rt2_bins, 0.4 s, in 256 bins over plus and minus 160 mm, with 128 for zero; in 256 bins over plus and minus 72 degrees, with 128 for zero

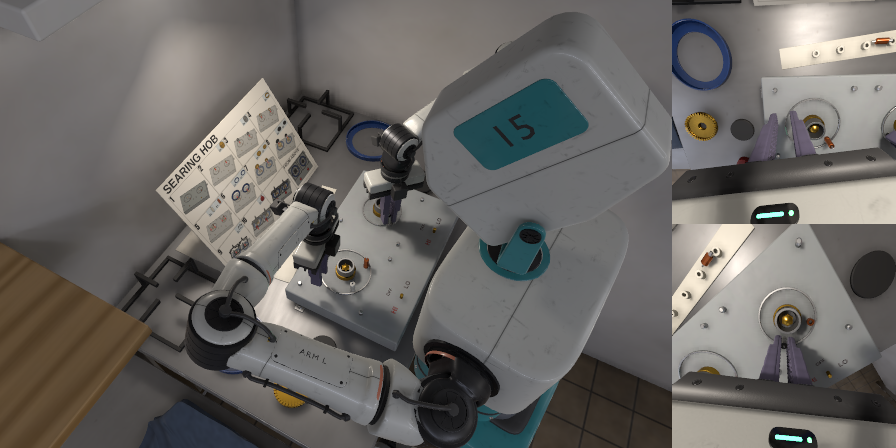R 372 -185 81, 0 0 -100, -60 -80 0, 11. L 399 60 112, 0 0 -100, 27 -96 0, 23. Base. Camera 53 452 1032, 35 -46 -81, -80 -60 -1

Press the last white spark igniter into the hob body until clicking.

0 128 128 135 128 128 128 255 128 128 128 128 128 128 210 128 128 128
